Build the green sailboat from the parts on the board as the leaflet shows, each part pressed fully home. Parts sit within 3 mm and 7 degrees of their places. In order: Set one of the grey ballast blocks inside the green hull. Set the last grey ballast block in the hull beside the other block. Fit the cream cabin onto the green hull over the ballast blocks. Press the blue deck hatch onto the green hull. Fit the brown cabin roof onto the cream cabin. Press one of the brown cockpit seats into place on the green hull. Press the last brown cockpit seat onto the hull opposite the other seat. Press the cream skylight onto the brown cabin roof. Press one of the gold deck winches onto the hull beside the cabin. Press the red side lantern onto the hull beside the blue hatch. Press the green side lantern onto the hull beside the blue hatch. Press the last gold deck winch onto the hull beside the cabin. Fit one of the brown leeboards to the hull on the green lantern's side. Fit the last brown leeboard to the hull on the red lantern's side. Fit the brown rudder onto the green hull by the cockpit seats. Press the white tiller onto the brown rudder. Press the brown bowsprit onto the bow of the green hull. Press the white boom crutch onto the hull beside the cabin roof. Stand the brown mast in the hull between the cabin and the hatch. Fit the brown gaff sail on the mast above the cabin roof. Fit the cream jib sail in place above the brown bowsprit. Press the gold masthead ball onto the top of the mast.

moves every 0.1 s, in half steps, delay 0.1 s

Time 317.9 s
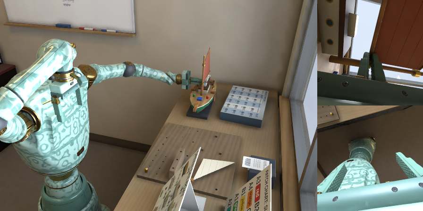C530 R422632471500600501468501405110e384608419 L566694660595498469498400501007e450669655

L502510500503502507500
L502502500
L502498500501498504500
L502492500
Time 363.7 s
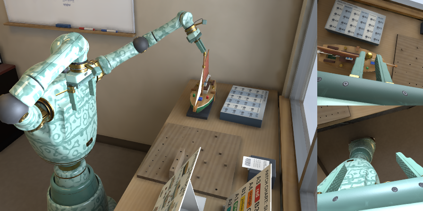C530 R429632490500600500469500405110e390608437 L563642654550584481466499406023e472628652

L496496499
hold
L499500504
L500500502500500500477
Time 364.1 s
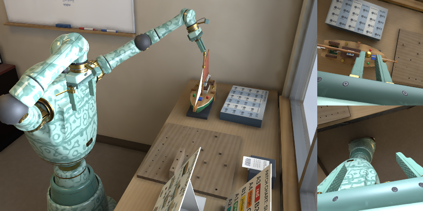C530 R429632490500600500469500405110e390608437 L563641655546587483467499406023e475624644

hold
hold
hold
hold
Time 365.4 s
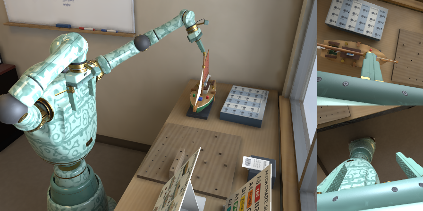C530 R429632490500600500469501405110e390608437 L562643654547587483467499406000e473627649

L504516503
hold
hold
hold
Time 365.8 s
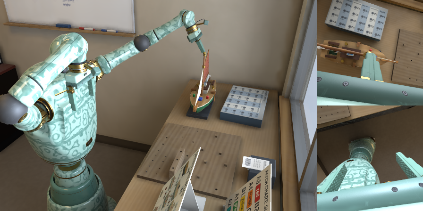C530 R429632490500600500469501405110e390608437 L562643654547586483467499406000e473627650

L505520503
L507526506
L511530506
L513534509
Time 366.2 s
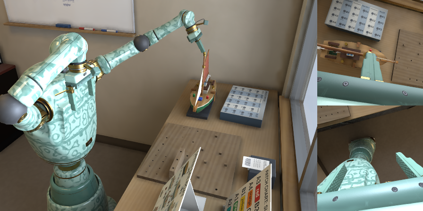C530 R428632489501600501469501405110e390608437 L563643654548586482466499406000e473627649

hold
hold
L507522506
L502512502
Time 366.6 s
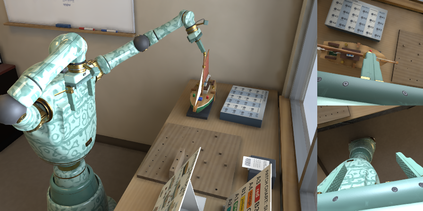C530 R428632489500600501469501405110e390608437 L563643654548586482466499406000e474627649

L502502500
L502496500
L500496500
hold
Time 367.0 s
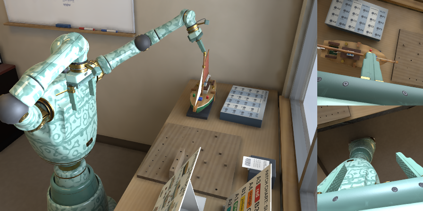C530 R429632490500600500469500405110e390608437 L563642654546587483467499406000e474625647

hold
hold
L500504500
L502508500
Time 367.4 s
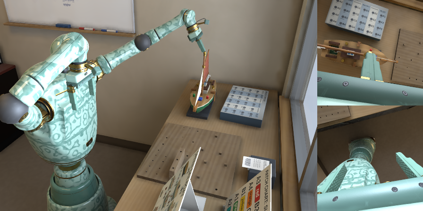C530 R429632490500600500469500405110e390608437 L563642654546587483467499406000e474625646

L502512502
L504514503
L505520503
L507524504
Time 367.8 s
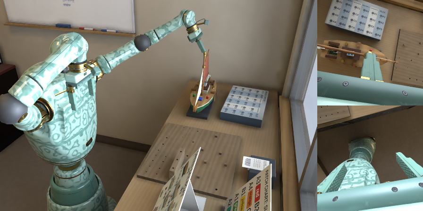C530 R429632490500600500469501405110e390608437 L563643654547587483467499406000e474626647

L507530506
L509534506
L511536506
L511540508
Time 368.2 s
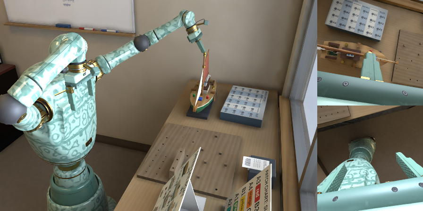C530 R428632489501600501469501405110e390608437 L563643654548586482466500406000e474627649

L511542508
L511538508
L505526505
L502510500
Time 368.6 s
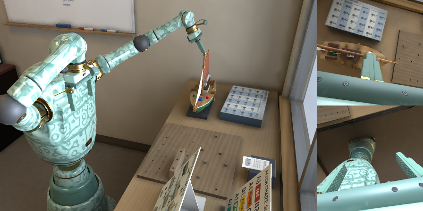C530 R428632489501600501469501405110e390608437 L563643654549585482466500406000e473628649

L500502500
L500494500
L498494500
hold
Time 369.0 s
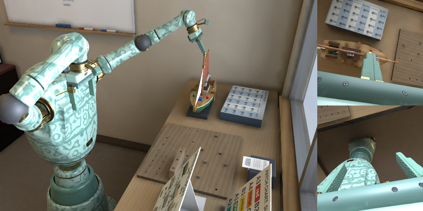C530 R429632490500600500469500405110e390608437 L563642654546587483467499406000e474625646

hold
hold
L492490500
L482480496
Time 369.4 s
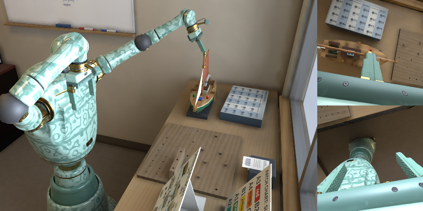C530 R429632490500600500469500405110e390608437 L563642654546587483467499406000e474625646

L463474492
L446476487500500500540
L432480482500500500540
L427482477500500500540
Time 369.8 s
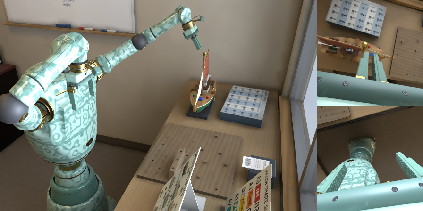C530 R429632490500600500469500405110e390608437 L553637652547587484467500406039e466629661

L431484478498500502521
L443488480
L456494485
L469496490
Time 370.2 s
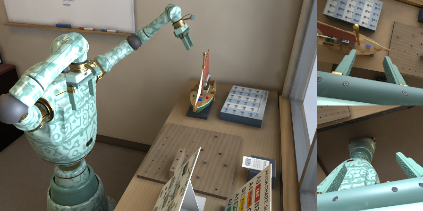C530 R429632490500600500469500405110e390608437 L541634648546587483467499405060e459632669

L483498494
hold
hold
hold
L498498500
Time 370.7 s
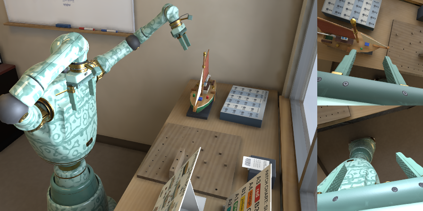C530 R429632490500600500469500405110e390608437 L539634647546587483467499406060e458632670

hold
hold
hold
hold
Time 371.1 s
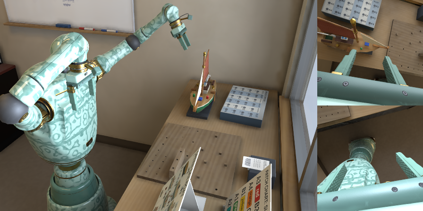C530 R429632490500600500469500405110e390608437 L539634647546587483467499406060e458632670

hold
hold
hold
hold
